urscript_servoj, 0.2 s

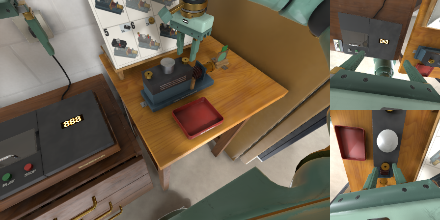R joints 107 52 -86 96 135 -120 155, 537 -291 158, 0 1 -100, 94 35 0, 41. L joints 120 23 -86 78 151 -130 105, 557 114 265, 0 0 -100, 0 -100 0, 110. Torso joints 231. Base. Camera 179 -33 454, 52 -26 -81, -45 -89 0
servoj([1.8741, 0.9128, -1.4976, 1.6805, 2.3534, -2.0922, 2.7028]) # right
rq_move(161) # right
servoj([2.0999, 0.3954, -1.5060, 1.3677, 2.6348, -2.2663, 1.8288]) # left
rq_move(0) # left
set_torso([0.231])
set_base([0.000, 0.000, 0.0000])

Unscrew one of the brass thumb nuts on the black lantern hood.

servoj([1.8367, 0.9191, -1.4947, 1.6987, 2.2964, -2.0469, 2.7019]) # right
set_base([0.000, 0.000, 0.0001])
